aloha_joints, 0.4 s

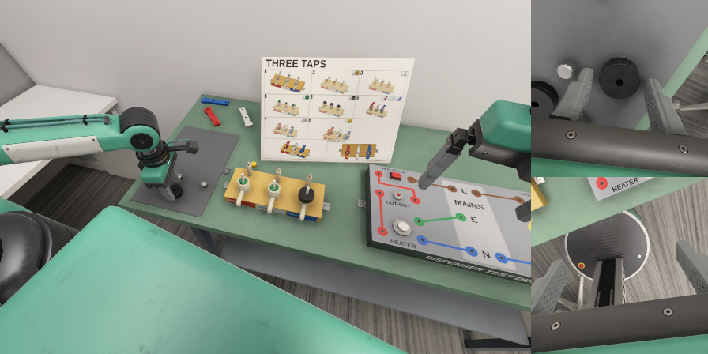R joints 114 45 -84 127 -63 97 -95, 395 -154 288, 0 0 -100, 0 -100 0, 110. L joints 97 96 -113 136 78 -80 -23, 337 424 29, -1 0 -100, -90 -43 1, 53. Torso joints 613. Base. Head 25 52. Camera 121 33 543, 55 26 -79, 43 -90 0
[1.695, 1.667, -1.969, 2.372, 1.369, -1.393, -0.403, 0.48, 1.986, 0.783, -1.470, 2.218, -1.096, 1.698, -1.661, 1.00, 0.613, 0.000, 0.000, 0.000, 0.441, 0.908]

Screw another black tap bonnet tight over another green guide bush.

[1.673, 1.661, -1.984, 2.365, 1.343, -1.363, -0.399, 0.48, 1.986, 0.783, -1.470, 2.218, -1.096, 1.698, -1.661, 1.00, 0.613, 0.000, 0.000, 0.000, 0.440, 0.908]
